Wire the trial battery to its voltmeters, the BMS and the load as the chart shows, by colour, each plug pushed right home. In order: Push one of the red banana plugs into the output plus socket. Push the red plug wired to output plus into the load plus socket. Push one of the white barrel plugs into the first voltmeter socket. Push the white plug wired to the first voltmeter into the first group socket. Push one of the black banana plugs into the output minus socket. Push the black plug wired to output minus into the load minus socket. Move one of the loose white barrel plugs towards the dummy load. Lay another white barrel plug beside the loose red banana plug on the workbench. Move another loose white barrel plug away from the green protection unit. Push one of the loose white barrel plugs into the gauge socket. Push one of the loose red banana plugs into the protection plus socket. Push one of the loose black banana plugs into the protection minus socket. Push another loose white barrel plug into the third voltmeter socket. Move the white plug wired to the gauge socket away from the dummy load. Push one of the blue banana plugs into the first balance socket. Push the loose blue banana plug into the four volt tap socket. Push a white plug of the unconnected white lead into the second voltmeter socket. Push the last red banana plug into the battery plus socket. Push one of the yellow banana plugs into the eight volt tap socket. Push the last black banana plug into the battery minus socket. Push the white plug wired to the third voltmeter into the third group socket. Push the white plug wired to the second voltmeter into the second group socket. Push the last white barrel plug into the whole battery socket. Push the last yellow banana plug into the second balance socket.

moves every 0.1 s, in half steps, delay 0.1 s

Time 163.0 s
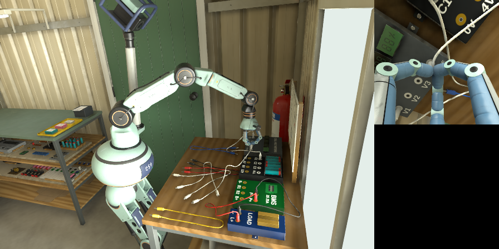C523 R568662545498599486403501524000t500486631i506499634m498503633e491563550

R502522499t500505498m508493493
R500520500t500506498i487497493m509493493
R500520500i486497492
Rt500507498m510492492
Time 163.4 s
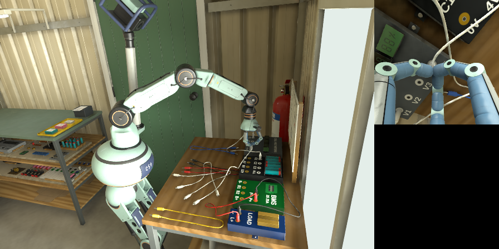C523 R569663546498599486403502524000t500486631i506498633m498503633e491564550

Rt500507497i485496491m510492491
Rt500508497i484496490m511491490
Rm512491490
Rt500509496i483495488m512490489
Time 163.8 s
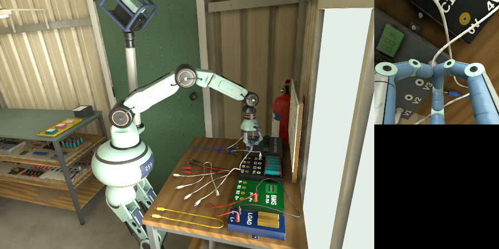C523 R569663546498599486403502524000t500486630i506498633m499503632e491564550

Rm513490488
Rt500510496i482494487
Rt500509496i483494488m513490488
R498512501t500505498i490498493m505494493
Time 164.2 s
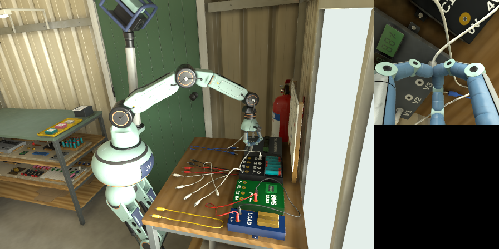C523 R569663546498599486403502524000t500486630i506498633m499503632e491564550

R498508501t500499501i503505498m492502498
R498502501t500495502i511510500m485506500
R498498499t500494503i513511501m486506501
R499494498t500494503i510509502m489505502
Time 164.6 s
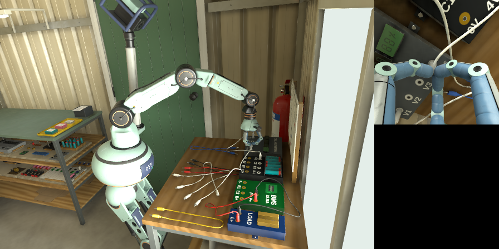C523 R569663546498599486403501524006t500485631i509503631m493505631e491564550

R499488498t500498501i504504501m495502501
R496476499i500501500
R487464498500502500500
R469454493499514498500
